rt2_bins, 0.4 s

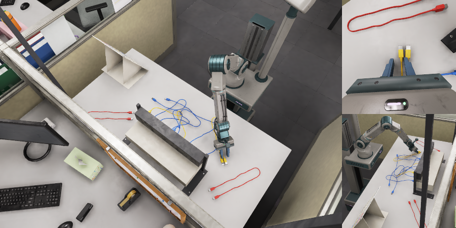R 545 263 19, 30 44 -85, 82 -57 -1, 28. Base. Camera 1088 348 1431, -35 -33 -88, -63 77 -4

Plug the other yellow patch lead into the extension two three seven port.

0 137 132 127 128 128 128 191 128 128 128
